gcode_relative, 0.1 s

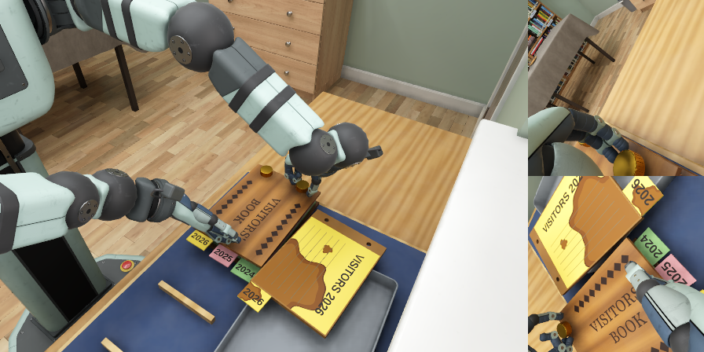R 432 181 145, 21 98 -3, 33 -10 -94, 25, tips 46 87 62, 22 121 81, 3 128 82, -14 119 85. L 493 339 71, -1 0 -100, 92 -39 -1, 32, tips 12 -18 104, 20 -62 105, 5 -62 105, -8 -33 55. Base. Camera 717 -154 595, -40 61 -68, 84 55 1

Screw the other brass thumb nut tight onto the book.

T1 G91 G1 X0.0 Y0.0 Z0.0 A0.0 B0.0 C0.0 S28.7
T2 G91 G1 X0.0 Y0.0 Z0.0 A0.0 B0.0 C0.0 S26.6
T2 M100 (thumb) 1.0 -2.9 0.0
T2 M100 (index) 0.0 2.0 0.0
T2 M100 (middle) 0.0 2.4 0.0
